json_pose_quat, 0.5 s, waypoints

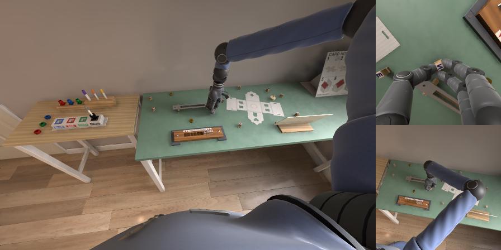R 751 -269 836, -5 2 -100, -59 81 5, 2, tips 0 -13 176, 15 17 178, -15 5 176. Base. Camera 133 -17 1482, 62 -8 -78, -14 -99 0
{"arm": {"position": [0.751, -0.269, 0.836], "rotation": [0.020, 0.311, -0.950, -0.018], "gripper": 0.002, "thumb": [0.000, -0.013, 0.176], "index": [0.015, 0.017, 0.178], "middle": [-0.015, 0.005, 0.176]}, "base": [0.000, 0.000, 0.000]}

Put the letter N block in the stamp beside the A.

{"arm": {"position": [0.666, -0.202, 0.875], "rotation": [0.094, 0.409, -0.908, -0.004], "gripper": 0.000, "thumb": [0.000, -0.008, 0.174], "index": [0.015, 0.008, 0.175]}}
